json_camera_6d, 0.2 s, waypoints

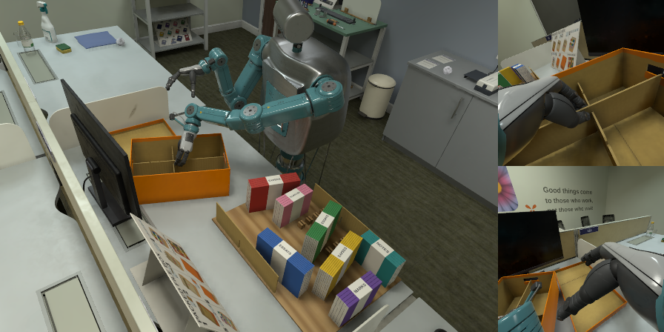R -297 -326 1579, -32 95 -6, -95 -31 8, 96, tips 15 -12 123, 21 106 124, 4 106 125. L -303 -17 1535, -45 79 42, -25 -57 79, 0, tips 15 -40 124, 21 -54 125, 4 -54 125. Base. Camera 1862, 7 -76 -65
{"right": {"position": [-0.297, -0.326, 1.579], "rotation": [-0.052, -0.084, -0.995, -0.946, -0.314, 0.076], "gripper": 0.096, "thumb": [0.015, -0.012, 0.123], "index": [0.021, 0.106, 0.124], "middle": [0.004, 0.106, 0.125]}, "left": {"position": [-0.303, -0.017, 1.535], "rotation": [-0.857, -0.247, -0.453, -0.252, -0.565, 0.786], "gripper": 0.000, "thumb": [0.015, -0.040, 0.124], "index": [0.021, -0.054, 0.125], "middle": [0.004, -0.054, 0.125]}, "base": [0.000, 0.000, 0.000]}

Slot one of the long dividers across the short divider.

{"right": {"position": [-0.297, -0.326, 1.579], "rotation": [-0.052, -0.084, -0.995, -0.946, -0.314, 0.076], "gripper": 0.096, "thumb": [0.015, -0.012, 0.123], "index": [0.021, 0.106, 0.124], "middle": [0.004, 0.106, 0.125]}, "left": {"position": [-0.303, -0.011, 1.540], "rotation": [-0.857, -0.249, -0.452, -0.250, -0.565, 0.786], "gripper": 0.000, "thumb": [0.015, -0.054, 0.119], "index": [0.020, -0.044, 0.121], "middle": [0.005, -0.048, 0.122]}, "base": [0.000, 0.000, 0.000]}
